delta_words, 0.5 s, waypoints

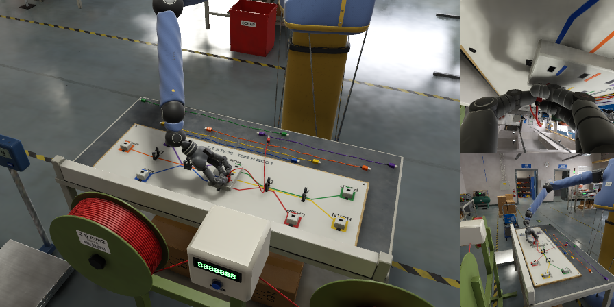R -18 1116 1170, 73 67 -16, 19 3 98, 0, tips 0 -13 161, 15 -2 157, -15 15 162. Base. Camera 1184, 0 64 76, 100 0 0

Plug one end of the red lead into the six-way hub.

R left 7 down 2 away 3 tipnear 1 tipright 4t500519487i500493494m500474482 B500500500
